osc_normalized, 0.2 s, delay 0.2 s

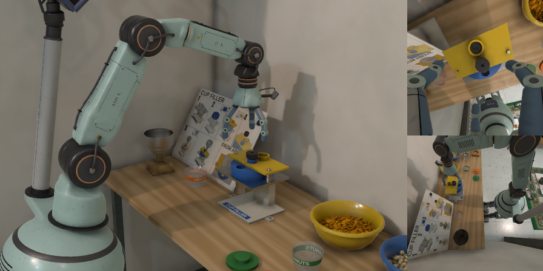R 486 -28 1020, 0 -2 -100, -76 -65 2, 124, tips 0 -70 147, 61 34 147, -60 36 147. Base. Camera -446 -1299 1584, 49 80 -34, 85 -52 -1

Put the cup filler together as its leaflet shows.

[-0.071, 0.263, 0.036, 0.009, 0.005, 0.229, -0.82, 0.000, 0.000, 0.000, 0.000, 0.000, 0.000, 0.000, 0.000, 0.000, 0.000, 0.000, 0.000]
